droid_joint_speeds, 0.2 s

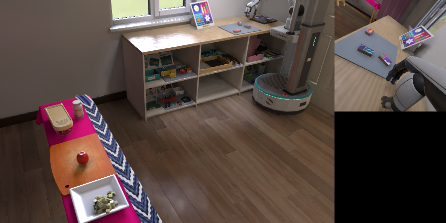R joints 9 35 88 20 76 -132, 649 44 86, -2 -1 -100, 16 99 -1, 50, tips 22 31 177, 34 102 178, 8 102 177, -14 57 94, -30 55 85. Torso joints 486. Base. Camera -2009 2561 1005, 74 -39 -54, -46 -89 1

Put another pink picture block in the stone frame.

[-0.40, -0.32, 0.54, 0.55, -0.74, 0.55, 0.63, 0.000, 0.000, 0.000, 0.000, 0.000, 0.000, 0.000, 0.000, 0.000, 0.000, 0.000, 0.000, 0.000, 0.000, 0.000, 0.000, 0.000, 0.000, 0.00]
